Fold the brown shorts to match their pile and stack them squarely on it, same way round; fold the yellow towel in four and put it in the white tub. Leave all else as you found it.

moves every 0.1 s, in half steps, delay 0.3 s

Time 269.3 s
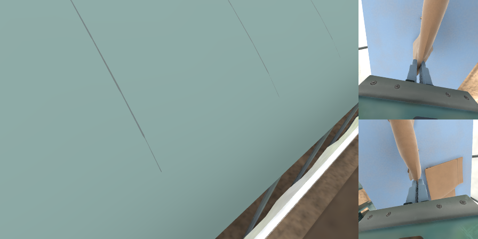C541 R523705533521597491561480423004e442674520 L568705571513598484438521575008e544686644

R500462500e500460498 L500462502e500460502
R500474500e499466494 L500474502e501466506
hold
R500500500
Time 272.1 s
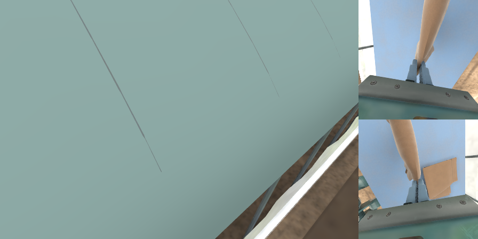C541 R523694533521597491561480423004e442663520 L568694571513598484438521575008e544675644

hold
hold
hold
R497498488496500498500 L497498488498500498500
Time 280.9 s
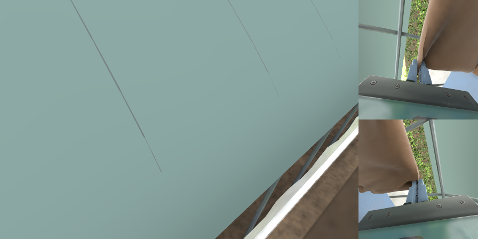C541 R522701425564526427511404475003e415686488 L568702463562526426483596520007e528686578

R484534518504500503500 L486534516504500502500e512512513
R484530518504500503500 L488530518502500502500e511508511
R486532520 L486532518502500504500e512512515
R484534518502500502500 L486530518e512514513
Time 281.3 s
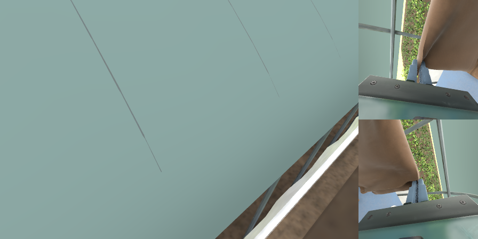C541 R519708429563530428513405472003e411688485 L565709466561530427481595523007e531688581

R484532518502500502500 L486530518502500502500
R482534520504500503500 L484532518504500502500
R484532520 L484532518
R483530522502500502500 L484528520502500502500
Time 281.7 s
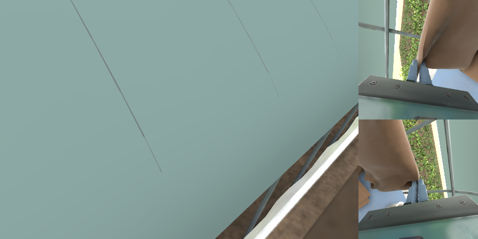C541 R515715433563532429515406470003e407690484 L561715470560533427479594525007e533691584

R483528522502498502500 L484528520502500504500
R483526522502498502500 L482528520
R480528520502500502500 L482528520502500502500
R481528522502500502500 L484526522
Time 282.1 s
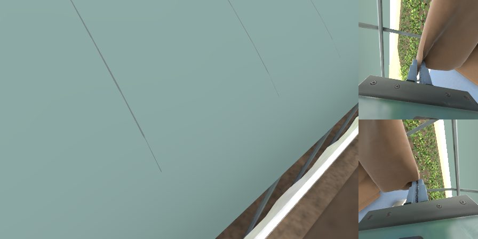C541 R512722437563535430517407468003e403693482 L558722474560536428477593528007e535693587

R481526522502500502500e483502496 L483526522502500502500
R483528522502500502500 L482528520
R483526522502500502500 L482526520502500502500
R481528522502500504500 L483526522502500502500e505504507
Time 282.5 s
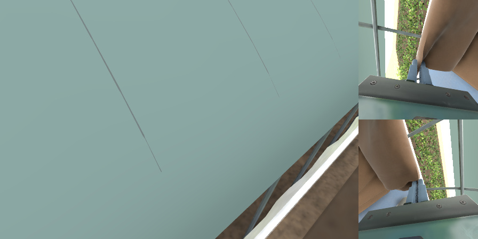C541 R507728442562537431518408466003e399695481 L554728479559538429476593529007e537696590

R481526522502500502500 L483526522502500502500
R481526524502500502500 L483526522502500502500
R481526522502500502500 L483528522
R481526522504500502500 L481526522502500502500
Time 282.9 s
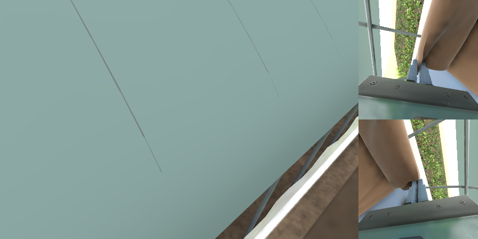C541 R503734447562539432519408465003e396697481 L550734484558540429474592531007e539697593

R481526522504500502500 L483526522502500502500
R481526524502500504500 L483526522502500502500
R481528524 L481526522504500502500
R481526524502500502500 L481524522
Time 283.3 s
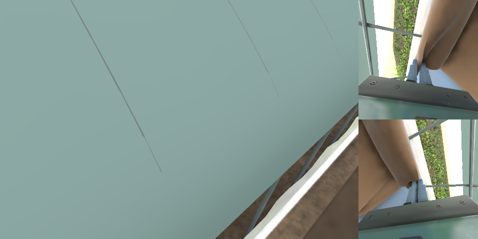C541 R499739452561542433521409463003e392699480 L546739489558542430473591532007e540700596

R481524522 L481524522502500502500
R479526523502500502500 L483526522502500504500
R479526525504500503500e490504499 L483526522502500504500e503502508
R481524524e492502499 L481526522502500502500e500504504
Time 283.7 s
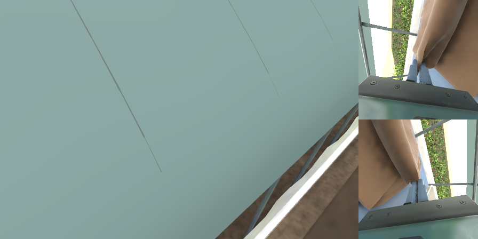C541 R495745457561544433522410462003e390702480 L542745494557544431472590534007e540703598

R481524524502500502500 L481524522502500502500
R481522522502500502500 L482522520504500503500
R482518518502500504500 L484518518
R488514516 L488514516
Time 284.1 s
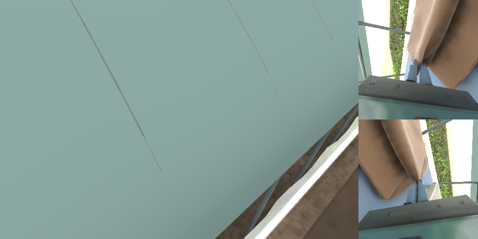C541 R490750463560546435524412460003e388704480 L538750499556546432470589536007e541704599

R491510511502500502500 L491510511502500502500
R495506507
hold
L498500500
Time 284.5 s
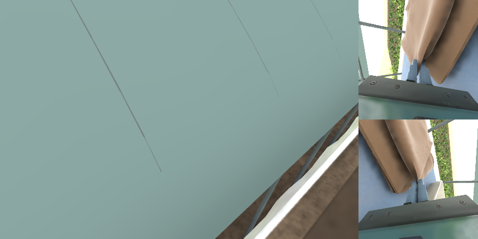C541 R488753466559548435525413459003e386705480 L535753502556548433469587537007e541705601

hold
hold
L500500500
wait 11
R496502502 L498502502
R495504507 L495504507
R493506509 L493508511
R491508511502500500500 L491510513
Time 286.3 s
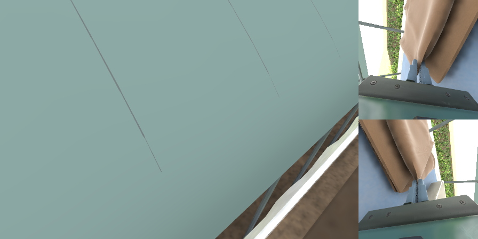C541 R487754466559548435525413458003e386705480 L535754502556549433469587538007e541706600

R490510513 L490510513
R490510513 L489510511502500502500
R491508511500500502500 L491508511
R493508509 L493506511
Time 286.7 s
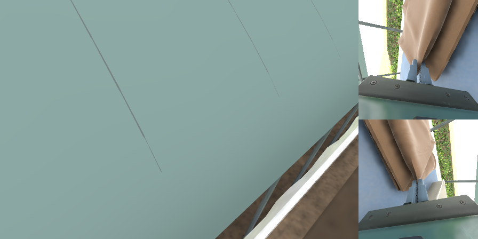C541 R486755468559549436525413458003e385707481 L533755504556549433469587538007e541707602

R495506509 L495506509
R495504507 L495504505
L496502502
hold
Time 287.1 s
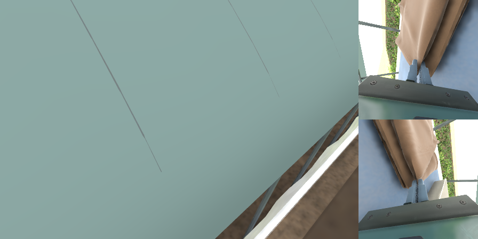C541 R484757470559549436526413458003e384708481 L532757507555550433468587538007e541708602

hold
R500498500502500500520 L498498502500500500519
R500496500
R500494498 L500494500
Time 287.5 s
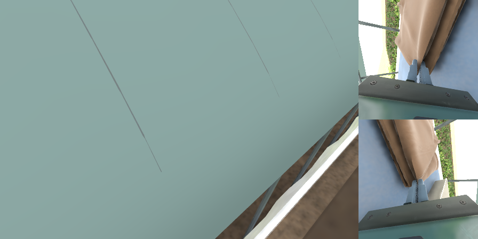C541 R484757471559549436526413458003e384708481 L531757507555550433468587538007e541708602

R502492498 L502494500
R502492496 L502496500
R502494498
L502496498
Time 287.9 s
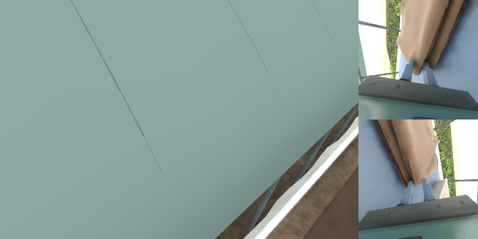C541 R484757471559550436526414457024e384707481 L531756507555549433468587538026e541707602

hold
hold
hold
hold
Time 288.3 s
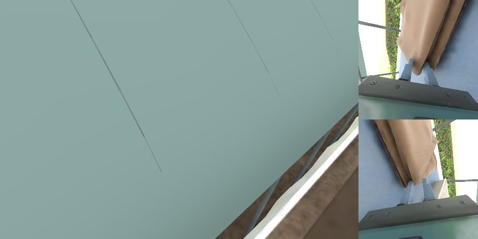C541 R484756470559550436526414457024e384707481 L531756507555550433468587538026e541707602

R495500507 L495500507
R488498516 L488500516
R479498525 L479500527
R474498531e488496499 L472498532e503498508
R472496534 L470494534e503498508
R476490531 L472490534e503498508
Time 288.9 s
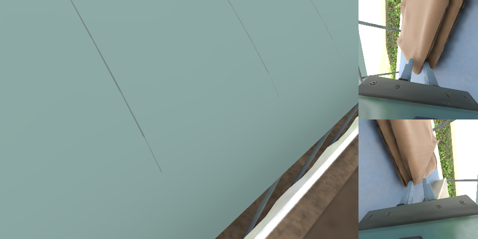C541 R482755472559550436526414457024e382707481 L530755509555550433468587538026e542708604

R477486527 L474486533e503496508
R479480525500500502500 L475480529502500502500
R482478520507498507500 L481478524507500507500
R486474516511498511500 L484476520511500511500
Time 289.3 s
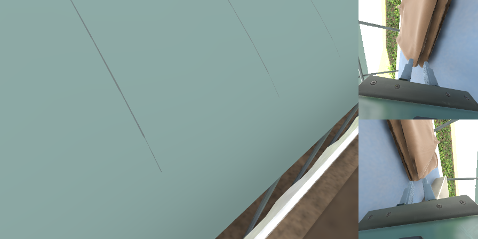C541 R476754479559550436526414457024e380706480 L523754516555550433468587538026e543707606

R485470512513498510500 L488470520514500512500
R485466510513498510500 L490464517516500512500
R487466508513498510500 L492464515513500510500
R489470507511500509500 L493468511509500507500
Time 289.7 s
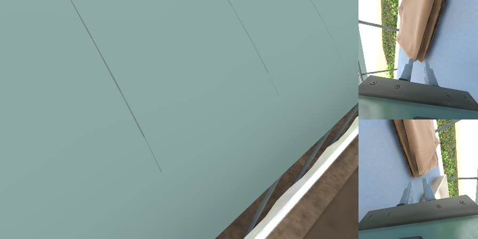C541 R473749483557556440531418453024e377701480 L519749522552557436464582543026e544703607

R493476505507500507500 L495476509507500505500
R496482502504500503500 L497484506505500505500
R498492500502500502500 L498492502
hold
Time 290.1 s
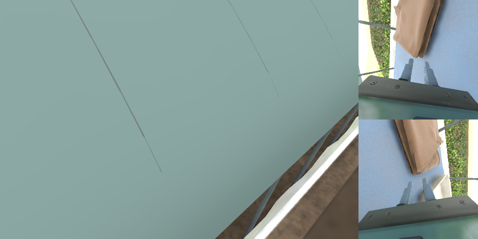C541 R470742485553565445537424446024e375696480 L517742525548565441459576550026e545698608

hold
hold
R501498494500496504531 L492500501502502500514
R502496486499490510500 L482500500502506500500
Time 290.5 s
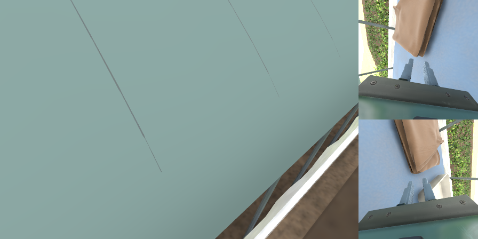C541 R469740485552566446538426445024e375695480 L517740525547567442457574551026e545697609

R505492477498484516500 L470498500502512500500
R507490471498480520500 L464498498502514502500
R506488469498478520500 L460498499502516502500e497490488
R506488469498478520500e494470501 L458498499504516502500
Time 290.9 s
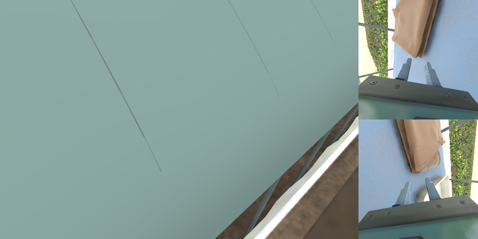C541 R470739482551570449547428448046e374693480 L514740525545568441460574554040e544697608

R505488471498478520500 L458500501504516502500
R507488471498478520500 L460500501502516502500
R506490469499478522500 L458500499502518502500
R504490469499478522500 L458498499504518502500
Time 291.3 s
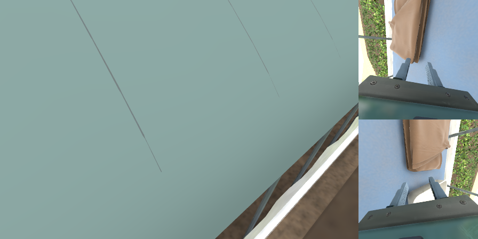C541 R471737476547577457565436458055e373687480 L505740525537569438465572560040e544695605

R504488469499478522500 L458498501504516502500
R504488469498478520500 L458498501502516502500
R504488469498478520500 L458500499502516502500
R504490469497478523500 L460500499502516502500
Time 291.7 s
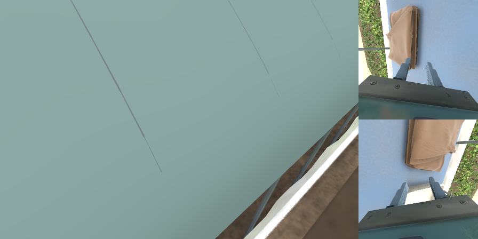C541 R472735469541584463580448471055e376684480 L496739525528571436473570566040e543695602

R504490469497478523500 L460498501502516502500
R504488469498478520500 L460498501504516502500
R505488471498480518500 L462498501504516502500
R503492475498482516500 L466500500502514500500
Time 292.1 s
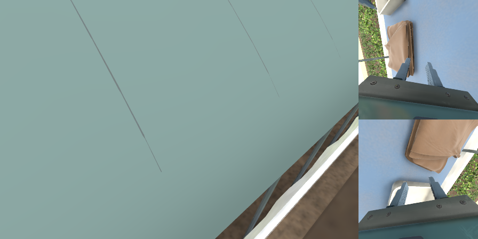C541 R474732463532589468591462486055e381681480 L487739525519573434480569570040e541695599

R502494482497486512500 L476500501500510500500
R500494486499492508500 L484500502500506500500
R501496494498496504500 L492500501
R502500498
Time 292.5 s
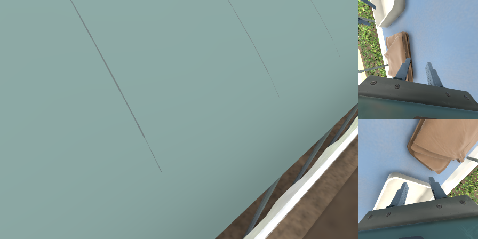C541 R474730457526592471596473499055e385679481 L480739525513574434487567573040e540695595

hold
L500500500
hold
B499499500
B499496500
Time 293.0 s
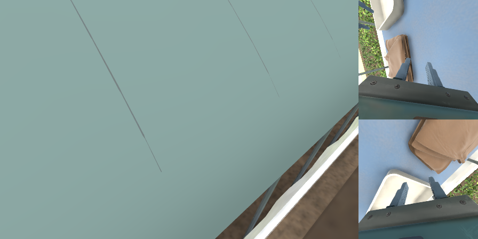C541 R475730456524592471597475501055e386679481 L479739526512574434487567573040e540695595

R498500500 B498493500
B496490500
B495488500
B494485500
B493483500
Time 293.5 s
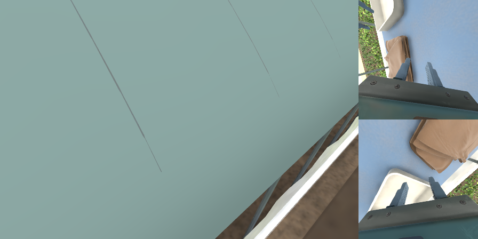C541 R472730455524592471597475501055e384679480 L476739525512574434487567573040e537695594

B492480500
B491478500
B490475500
B490473499
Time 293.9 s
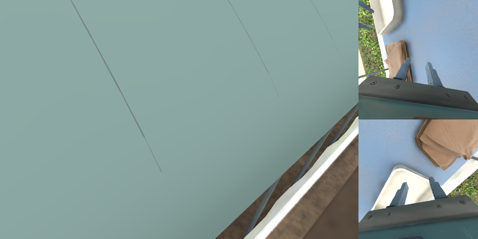C541 R464730453524592471597475501055e376679477 L469739522512574434487567573040e530695592

B489471499
B488469500
B487468500
B487466500
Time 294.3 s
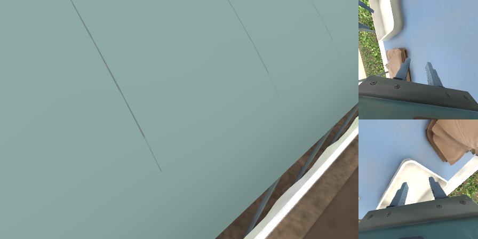C541 R452730449524592471597475500055e364679474 L457739518512574434488567573040e518695588

B486465500
B485463500
B485462499
B485461499
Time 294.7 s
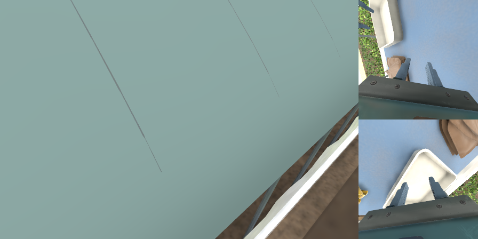C541 R438730445524592471597475500055e349679469 L442739514512574434488567573040e503695583

B485461500
B484460500
B484460500
B484460500
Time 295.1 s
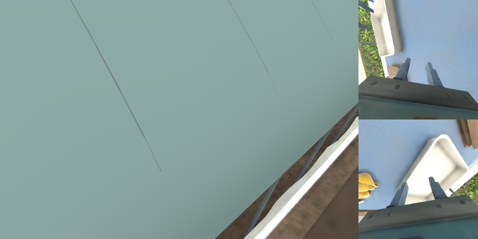C541 R420730439524592471597475500055e332679464 L425739508512574434488567573040e486695578

B484460500
B484460499
B485460499
B485461500
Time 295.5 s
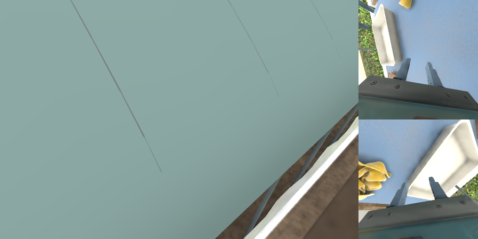C541 R403730434524592471597475500055e314679458 L407739503512574434488567573040e468695572

B485462500
B485463500
B486464500
B486465500
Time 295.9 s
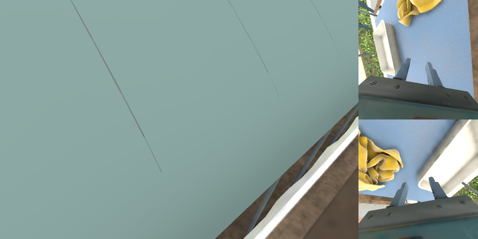C541 R385730428524592471597475500055e297679453 L390739497511574434488567573040e451695566

B487467499
B488469499
B489471500
B489473500
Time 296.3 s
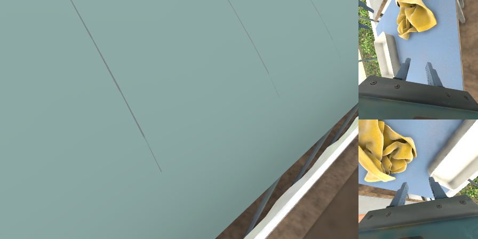C541 R369730423524592471597474500055e281679448 L374739493511574434488567573040e435695562

B490475500
B491477500
B492479500
B493481500
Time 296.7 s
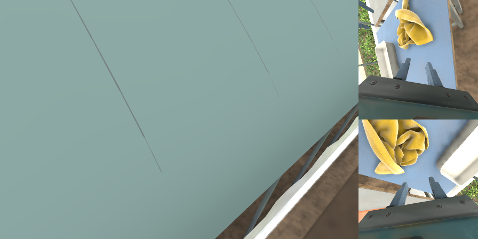C541 R357730420524592470597474500055e269679444 L362739489511574434488567573040e423695558

B494484500
B495487500
B496490500
B497493500
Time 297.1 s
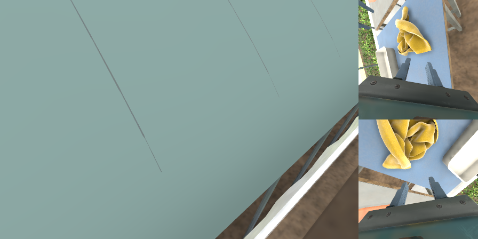C541 R349730417524592471597474500055e261679442 L354739486511574434488567573040e415695555

B498495500
hold
hold
hold
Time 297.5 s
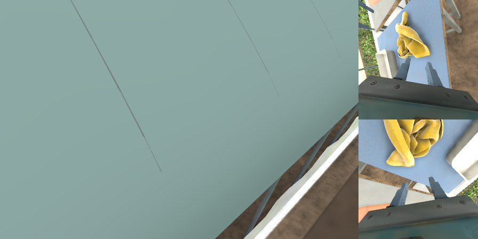C541 R345730416524592471597474500055e257679441 L350739485511574434488567573040e411695554

R502510500504502503491 L500510496500494500488
R504520498509504505500 L495520491500486500500
R505532493513506509500 L492534485498478500500
R507540491518508512500 L492542481496472498500
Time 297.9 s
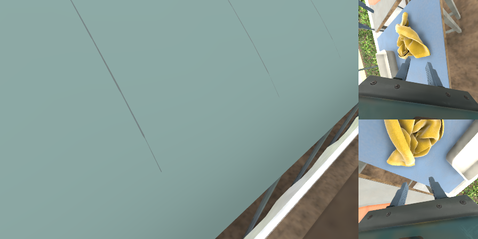C541 R345731416523593471597475499049e258680441 L350740485513574434487567573035e411695553

R507544493518510514500 L489546479498470498500
R507544493518510514500 L490546481498470500500
R507544493518510512500 L490546481496470500500
R507542493518510512500 L492546483496470498500
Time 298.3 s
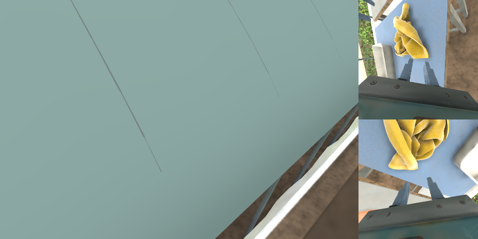C541 R347739414514597481598484491046e265683441 L348748481525573436474569568028e404702543

R507538493518508512500 L490540485498472498500
R507532495515508510500 L490534487498476500500
R506524497511506507500 L493526489498482500500
R502518498507504505500 L497518492500488500500
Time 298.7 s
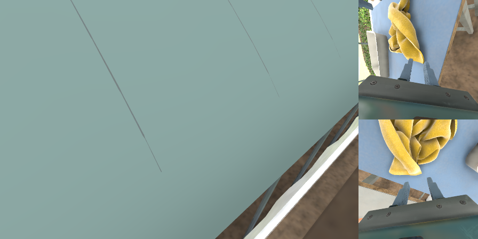C541 R348748413504600494598495483046e276688443 L347757477539571442460570559028e395711534

L498510496500494500500
hold
R500500500
hold
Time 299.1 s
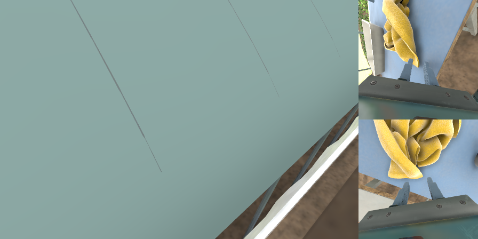C541 R349752412500600500598500479046e281691445 L346762475545571446455571554028e390714532

hold
R500506500 L502502500
R500512500 L502504500
R502522502 L502506500
R502526502 L504508500
R502528502 L506508499
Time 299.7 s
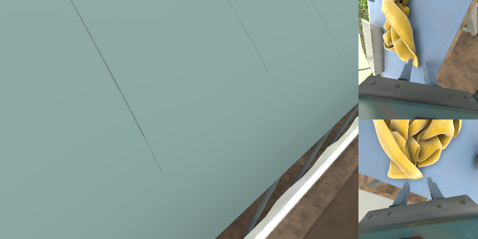C541 R349752412500600500598500479046e281692445 L346762475545571445455571554028e390715532

R502530502e506510501 L506508497
R500530502e504508502 L507506495e502494500
R500528502 L509504493
R500528500 L511502489
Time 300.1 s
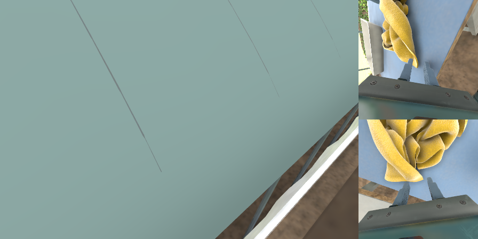C541 R349758413500600500598500479046e282695445 L347763475545571445455571554028e391715532

R502528500 L512502486
R502524500 L516500484
R500520500 L516500484
R498514500 L513500488
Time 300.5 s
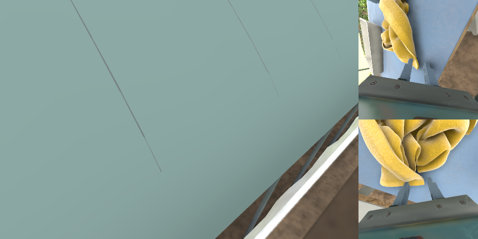C541 R349764413500600500598500479045e283697446 L348764473545571446455571554028e391714533

R500508500 L507500491
R500506500
hold
L500500500
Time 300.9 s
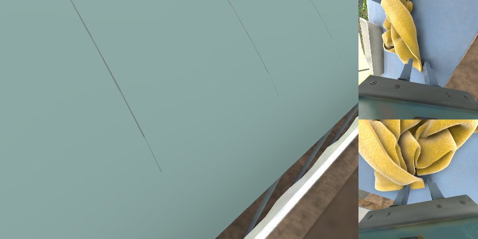C541 R349768413500600500598500479045e283699446 L351764470545571446455571554028e392713533

hold
R500506500500500500497 L500500500500500500497
hold
R500506500500500500497 L500500498500500500497
hold
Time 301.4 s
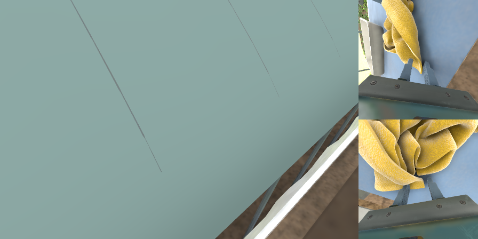C541 R349768413500600500598500479044e284699446 L352764470545571445455571554025e392713533

R500506500500500498497 L500500500500500500497
hold
R500504500500500500497 L500502500500500500497
hold
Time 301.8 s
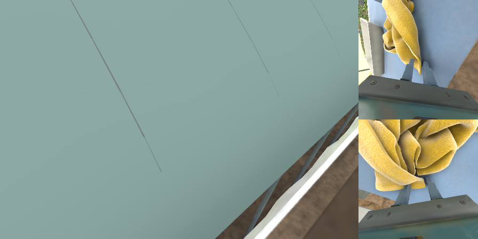C541 R349768413499600500598501479038e283699446 L352764470545571445455571554019e392713533

R502506500500500500497 L502500500500500500497
hold
R502504500500500498497 L500500498500500500497
hold
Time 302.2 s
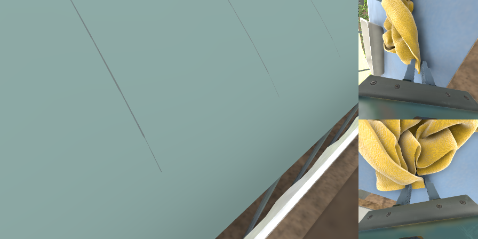C541 R349768413499600500598501479033e284699446 L352764470545571445455571554013e392713533

R500506500500500498497 L500502500502500500497
hold
R500506500500500500497 L500500500500500500497
hold
